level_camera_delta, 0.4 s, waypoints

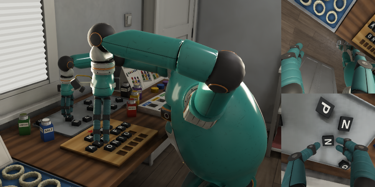R -329 558 1338, 0 100 0, -8 0 -100, 41, tips 0 -29 145, 12 28 147, -12 28 147. L -91 348 749, 0 100 0, -2 0 100, 126, tips 0 75 145, 12 -74 147, -12 -74 147. Base. Camera 606, 1 32 95, 100 -2 0

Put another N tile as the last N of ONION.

R500512500500500500499t500502500i500498500m500498500 L500500500 B500500500
